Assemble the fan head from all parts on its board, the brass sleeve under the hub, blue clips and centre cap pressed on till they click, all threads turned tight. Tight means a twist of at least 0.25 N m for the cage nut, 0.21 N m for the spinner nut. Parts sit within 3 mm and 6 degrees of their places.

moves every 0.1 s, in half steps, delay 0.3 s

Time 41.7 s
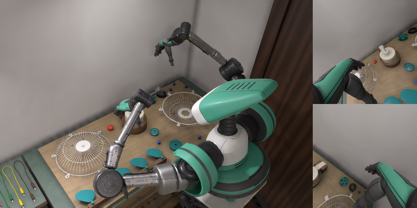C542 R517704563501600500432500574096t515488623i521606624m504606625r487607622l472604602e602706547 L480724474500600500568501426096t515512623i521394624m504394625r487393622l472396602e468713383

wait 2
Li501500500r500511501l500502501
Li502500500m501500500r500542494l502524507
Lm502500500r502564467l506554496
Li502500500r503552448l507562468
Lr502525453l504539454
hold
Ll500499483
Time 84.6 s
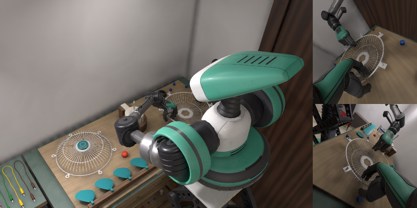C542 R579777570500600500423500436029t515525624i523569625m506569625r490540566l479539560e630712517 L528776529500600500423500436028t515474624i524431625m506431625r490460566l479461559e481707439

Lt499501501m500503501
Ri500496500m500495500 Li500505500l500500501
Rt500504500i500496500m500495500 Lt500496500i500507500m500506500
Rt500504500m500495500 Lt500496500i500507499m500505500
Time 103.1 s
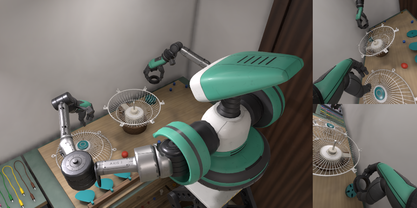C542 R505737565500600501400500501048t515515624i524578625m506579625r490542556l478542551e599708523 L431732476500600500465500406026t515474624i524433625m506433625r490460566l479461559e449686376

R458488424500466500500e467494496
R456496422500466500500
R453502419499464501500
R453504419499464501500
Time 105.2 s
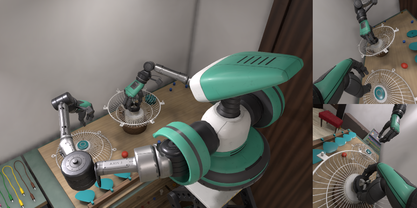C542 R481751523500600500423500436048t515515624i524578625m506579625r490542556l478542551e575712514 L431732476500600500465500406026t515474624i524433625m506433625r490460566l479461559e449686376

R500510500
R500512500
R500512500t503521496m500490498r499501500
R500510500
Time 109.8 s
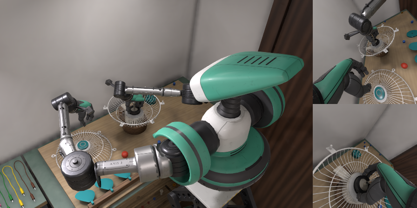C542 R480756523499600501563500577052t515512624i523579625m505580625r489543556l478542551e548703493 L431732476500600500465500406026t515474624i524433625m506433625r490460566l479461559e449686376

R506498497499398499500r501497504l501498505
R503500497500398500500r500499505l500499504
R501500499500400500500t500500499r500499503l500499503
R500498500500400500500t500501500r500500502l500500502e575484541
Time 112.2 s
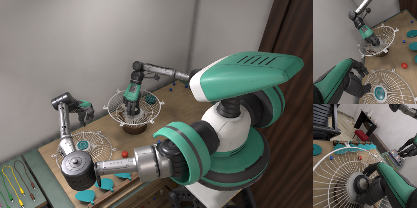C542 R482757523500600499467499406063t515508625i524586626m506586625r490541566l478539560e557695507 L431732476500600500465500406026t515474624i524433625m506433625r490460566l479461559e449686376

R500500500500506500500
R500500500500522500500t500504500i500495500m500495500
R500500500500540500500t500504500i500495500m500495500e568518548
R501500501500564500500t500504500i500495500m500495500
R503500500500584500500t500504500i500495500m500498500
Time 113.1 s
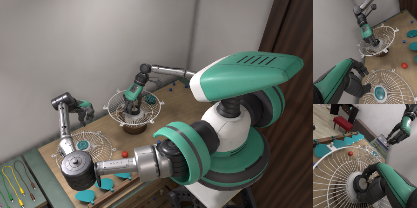C542 R481757523500600501429501430052t515513625i524579626m506580626r490541566l478539560e575700519 L431732476500600500465500406026t515474624i524433625m506433625r490460566l479461559e449686376

R500502500499584499500t502517498i499489499m500488498r500500497
R500502500499586499500r500500497l501500497
R500502500500590500500m500488497
R500502500501594499500t503517497r500500497
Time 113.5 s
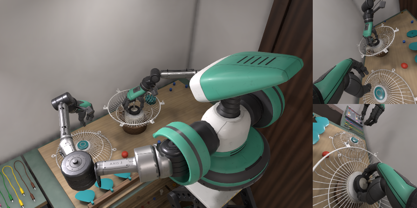C542 R481757523500600500401500489050t514515624i524579625m506581626r490540563l479539557e588699525 L431732476500600500465500406026t515474624i524433625m506433625r490460566l479461559e449686376

R500502500500598497500r500501497l500500498
R500502500500600497500
R500502500501602499500
R500502500501602499500i498491499r500501498l500501498e419510456
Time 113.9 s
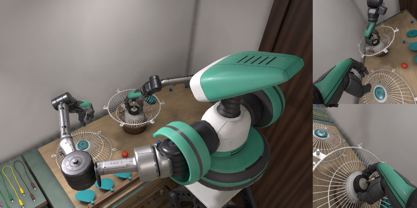C542 R481757523499600500414500551049t514515624i525578626m506580626r490540560l479539555e587701523 L431732476500600500465500406026t515474624i524433625m506433625r490460566l479461559e449686376

R500500500499602499500
R499500501499602499500
R499500501500600497500r499501499l500501499
R501502499499600496500e412470429
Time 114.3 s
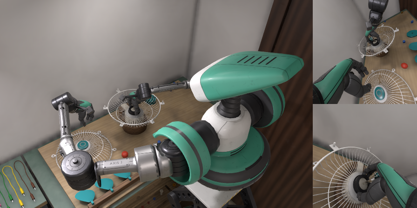C542 R481757523499600500471500596049t515514624i524578626m506580625r490541558l479540553e573704516 L431732476500600500465500406026t515474624i524433625m506433625r490460566l479461559e449686376

R501502499499598499500e411446431
R500502500499582499500e424446426
R500500500499560499500
R500500500500532500500
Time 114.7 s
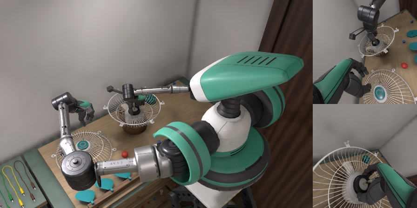C542 R481757523500600500542500591050t514514624i524577626m506579625r490542556l478541551e555703503 L431732476500600500465500406026t515474624i524433625m506433625r490460566l479461559e449686376

hold
hold
Rt504518498i499492499m500490498l500501500
R500500500499498501500t502509499i500496499m500495499
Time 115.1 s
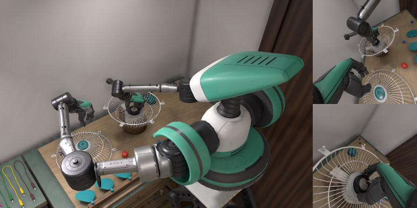C542 R481757523500600500578500563050t514514624i524577626m506579625r490542556l478541551e543695489 L431732476500600500465500406026t515474624i524433625m506433625r490460566l479461559e449686376

R499500501499494501500t499500500i500501500m500501500l500499500
R499500501500480500500t499499500l500499500e518498535
R499500501500460500500t500498500i500501500m500502500
R501500501500436500500t500498500i500502500m500502500
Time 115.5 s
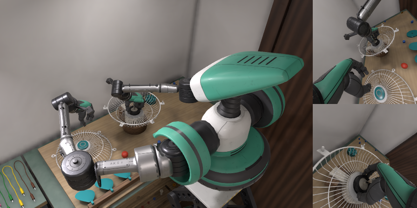C542 R481757523500600500578500563050t515514624i524578626m506579625r490543556l478542551e544695490 L431732476500600500465500406026t515474624i524433625m506433625r490460566l479461559e449686376

R501500499500416500500t500496500i500503500m500504500
R503500497500406500500t500495500i500507500m500505500r500498503l501499502e574490579
R503500497499402501500i500505500r500498506l501499505
R501498499499400501500t501499500r500498506l501498505
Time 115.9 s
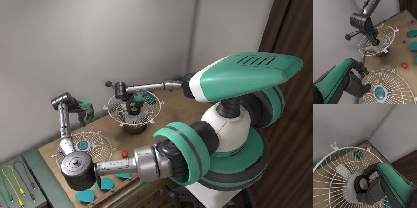C542 R481757523500600501557500582054t514511624i524580625m506581625r490543556l478541551e551696501 L431732476500600500465500406026t515474624i524433625m506433625r490460566l479461559e449686376

R500498497500400500500r500500503l501500502
R499498499500402500500r500500502l501500502
R499498499499402501500r500500502
R499498499499400501500e568484531
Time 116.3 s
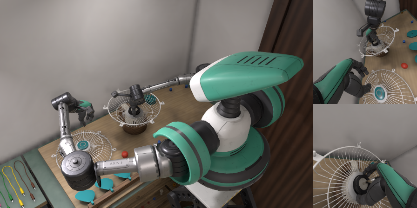C542 R481757523500600500489500599064t514507624i524586626m506586625r490540561l478539555e567694516 L431732476500600500465500406026t515474624i524433625m506433625r490460566l479461559e449686376

R499498499499400501500r500500502l500500502
R500498500499408501500r500500502
R499498501500416503500r500500502l500500502
R499496501500422503500
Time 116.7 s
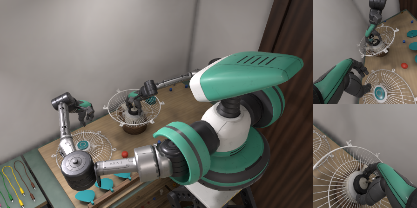C542 R481757523501600500425500566063t515508624i524586626m506586625r490540564l479539557e582691524 L431732476500600500465500406026t515474624i524433625m506433625r490460566l479461559e449686376

R497496503499426501500
R497496503499426501500
R497498500499422501500
R499500499500416500500
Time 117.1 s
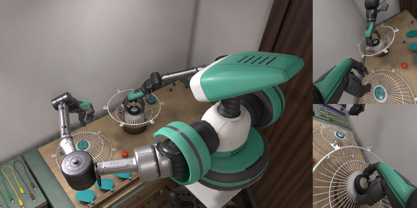C542 R481757523501600501400500508063t515508624i524586626m506586625r490540566l478539559e588690527 L431732476500600500465500406026t515474624i524433625m506433625r490460566l479461559e449686376

R500500500501412501500e438516472
R500498500500410503500
R499496501501414501500
R499500499500426500500
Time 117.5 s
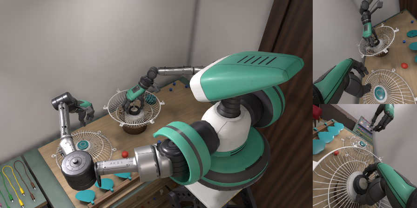C542 R481757523501600500412501453063t515508624i524586626m506586625r490540566l478539559e582695524 L431732476500600500465500406026t515474624i524433625m506433625r490460566l479461559e449686376

R499500499500444500500
R501500499501470499500
hold
R503498503503500500500
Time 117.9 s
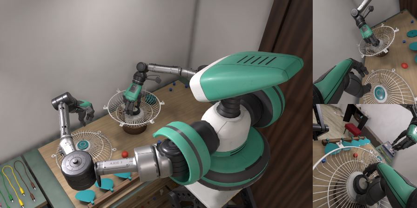C542 R481757523500600499455499411063t515508624i524586626m506586625r490540566l478539559e563695513 L431732476500600500465500406026t515474624i524433625m506433625r490460566l479461559e449686376

hold
hold
hold
R499500499
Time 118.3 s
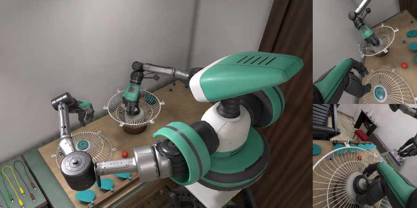C542 R481757523500600500467500406063t515508624i524586626m506586625r490540566l478539559e556694508 L431732476500600500465500406026t515474624i524433625m506433625r490460566l479461559e449686376

Rt500501500i500499500m500499500
Rt500505500i500495500m500495500
R501500501500504500500
R500500500500516500500t500505500i500495500m500495500
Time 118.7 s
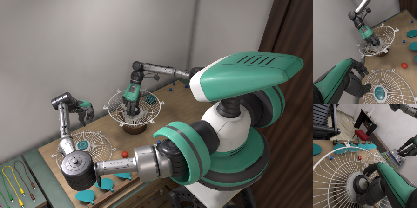C542 R481757523500600500467500406063t515508624i524586626m506586625r490540566l478539559e557694508 L431732476500600500465500406026t515474624i524433625m506433625r490460566l479461559e449686376

R500500500500534500500t500504500i500495500m500495500
R501500501500558500500t500504500i500495500m500495500e586508561
R503500500500578500500t500499500i499500500m501495500
R504498499497590500500t501501500i499499500m500499500
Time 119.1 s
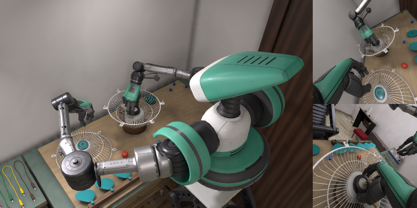C542 R481757523500600500462500407054t515512624i524581626m506581625r490540566l478539559e559694510 L431732476500600500465500406026t515474624i524433625m506433625r490460566l479461559e449686376

R504500499499592501500t502508499i499496499m500496499r500500499l501500499
R501500499499588501500t502516498i499492499m500493498r500500497l501500497e558468530
R500500500499582501500t501518498i499491499m500490498
R500502500500576500500r500500497e521480510
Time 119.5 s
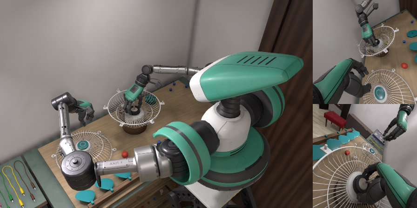C542 R481757523501600500421501439053t514512624i524580626m506579626r490540566l478539559e578695522 L431732476500600500465500406026t515474624i524433625m506433625r490460566l479461559e449686376

R500502500500578500500t502517498i499491499m500488498r500500497l501500498e514504503
R501502501499582499500l501500498
R501502501499586499500m499488497r500500497l500500498
R501502501500592497500i499490499r500501497l500500498
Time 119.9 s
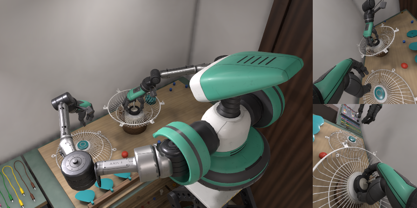C542 R481757522500600500400500495049t514514624i524578625m506580626r490540563l479539557e587690526 L431732476500600500465500406026t515474624i524433625m506433625r490460566l479461559e449686376

R501502501500598497500
R501502501501602499500m500488497r500501497l500501498
R503502500501602499500
R503502500499602499500e421514455
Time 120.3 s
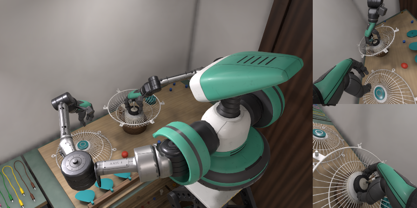C542 R481757523500600500416500554049t515515624i524578625m506580626r490540560l479539554e585692525 L431732476500600500465500406026t515474624i524433625m506433625r490460566l479461559e449686376

R503502500499602499500r500501499l500501499
R503502500499602496500
R501502499499600496500
R503504497499596499500t500518497i499492498r499501499l500501499e419492428
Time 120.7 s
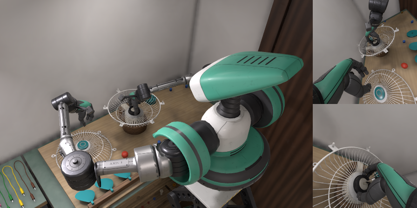C542 R481757523498600500474500597049t515514624i524577626m506579626r490541557l478540552e571696518 L431732476500600500465500406026t515474624i524433625m506433625r490460566l479461559e449686376

R501502499500590500500
R501502499499576499500
R501502499499556499500
R501502496500528500500
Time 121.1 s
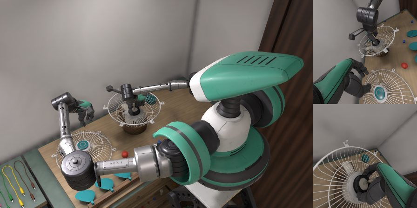C542 R481757523499600500545500589049t515514624i524577626m507579625r490542556l478541551e554697504 L431732476500600500465500406026t515474624i524433625m506433625r490460566l479461559e449686376

hold
hold
hold
R501498499500500500500
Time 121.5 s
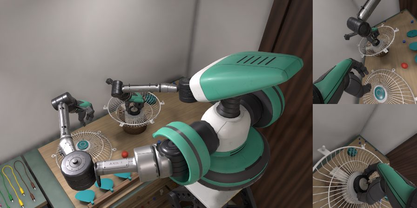C542 R481757523500600501578499563049t515514624i524577625m507579625r489543556l478542551e543695489 L431732476500600500465500406026t515474624i524433625m506433625r490460566l479461559e449686376

hold
hold
hold
R501498499500500500500
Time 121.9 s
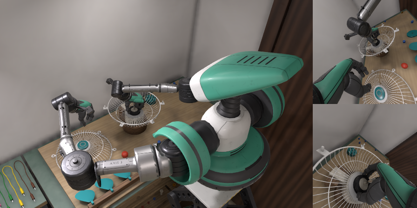C542 R481757523500600501578499562049t515514624i524577625m507579625r489543556l478542551e543695489 L431732476500600500465500406026t515474624i524433625m506433625r490460566l479461559e449686376

hold
hold
hold
R500500500499496501500t500516498i499493500m500491498
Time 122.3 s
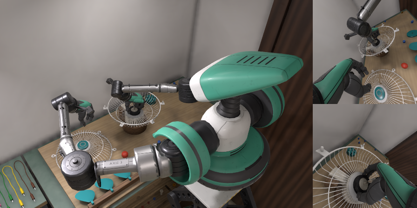C542 R481757523500600501579499561049t515514624i524577625m507579625r489543556l478542551e543695489 L431732476500600500465500406026t515474624i524433625m506433625r490460566l479461559e449686376

R500502500497490500500t500507500i500497500m500496500
R500502497497474500500t500499500i500501500m500501500
R499502499500458500500
R500502500500434500500t499498500i500501500m500502500e555504578
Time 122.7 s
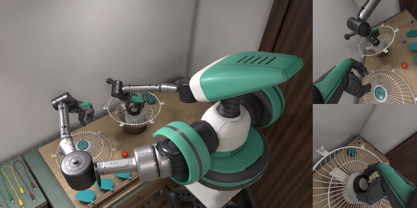C542 R481757523500600501578500562049t515514624i524577625m507579625r489543556l478542551e543695489 L431732476500600500465500406026t515474624i524433625m506433625r490460566l479461559e449686376

R500502500499414501500t499498500i500501500m500503500
R503500500497404500500t499495500i500504500m500505500
R501500499500400500500t499495500i500506500m500506500r501498503l500499501
R501500499500400500500t500497500i500506500m500504500r500498506l501498505e578482564
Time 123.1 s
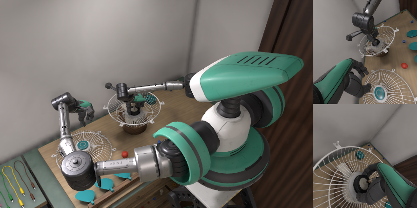C542 R481757523500600501550499587054t516512624i524580625m506581625r489543556l478542551e551697500 L431732476500600500465500406026t515474624i524433625m506433625r490460566l479461559e449686376

R500498497500400500500t500499500i500503500m500501500r500499505l501498504
R500496500499402501500r500500503l501498506
R501500499499402501500r500500502e574482540
R500498500499400501500r500500502l500499504
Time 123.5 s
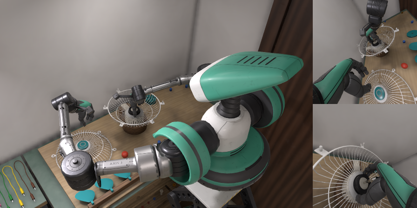C542 R481757523500600500479500598064t515507625i524586625m506587625r490541560l478540554e567695516 L431732476500600500465500406026t515474624i524433625m506433625r490460566l479461559e449686376

R500496500499400501500r500500502
R500498500500410503500r500500502e540486517
R499498501500418503500r500500502
R497498503499424501500r500500502
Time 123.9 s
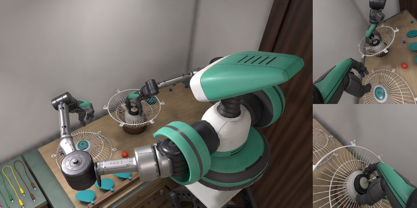C542 R481758522501600500419501558064t515507624i524586625m506586625r490541563l478539559e582691524 L431732476500600500465500406026t515474624i524433625m506433625r490460566l479461559e449686376

R497496503499426501500
R499496501499426501500
R500498503499422501500
R499498501499418501500
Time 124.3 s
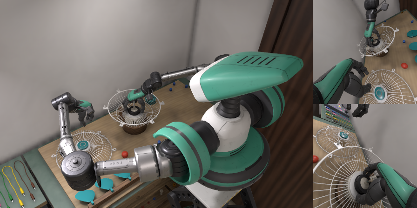C542 R481757522501600501400501502064t515507625i524586625m506586625r490541565l478539559e587689527 L431732476500600500465500406026t515474624i524433625m506433625r490460566l479461559e449686376

R500500500501414501500
R500498500501410501500
R499500501501412501500
R497500500501424501500
